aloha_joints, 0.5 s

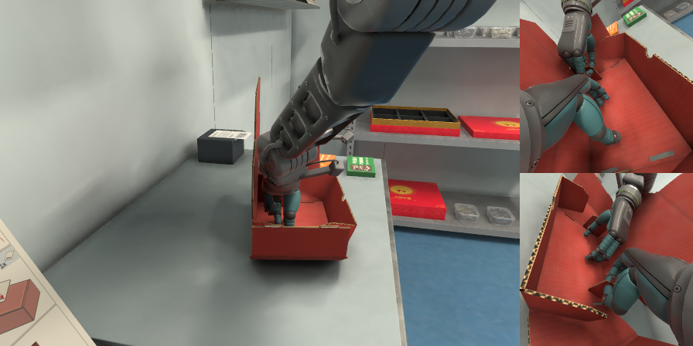R joints -36 31 -49 89 -114 -17 93, 84 -92 896, 35 0 -94, 47 86 18, 0, tips 15 37 105, 19 51 108, 7 45 63, -10 43 55. L joints -10 32 -70 89 21 -20 -28, 73 32 875, 0 0 -100, -10 100 0, 68, tips 16 -4 124, 24 -90 125, 6 -84 124, -10 -40 65. Torso joints 708. Base. Camera 106 733 1254, 2 -94 -35, -100 -2 0
[-0.181, 0.564, -1.225, 1.557, 0.360, -0.355, -0.488, 0.71, 0.016, -0.004, 0.124, 0.024, -0.090, 0.125, 0.006, -0.084, 0.124, -0.010, -0.040, 0.065, -0.625, 0.547, -0.847, 1.562, -1.997, -0.292, 1.627, 0.00, 0.015, 0.037, 0.105, 0.019, 0.051, 0.108, 0.007, 0.045, 0.063, -0.010, 0.043, 0.055, 0.708, 0.000, 0.000, 0.000]

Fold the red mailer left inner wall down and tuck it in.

[-0.274, 0.820, -1.184, 1.991, 0.306, -0.519, -0.452, 0.72, 0.015, -0.005, 0.124, 0.023, -0.089, 0.125, 0.006, -0.090, 0.125, -0.010, -0.040, 0.066, -0.593, 0.544, -0.872, 1.526, -2.007, -0.301, 1.655, 0.00, 0.021, 0.058, 0.092, 0.024, 0.031, 0.091, 0.007, 0.045, 0.062, -0.010, 0.043, 0.055, 0.707, 0.000, 0.000, 0.000]
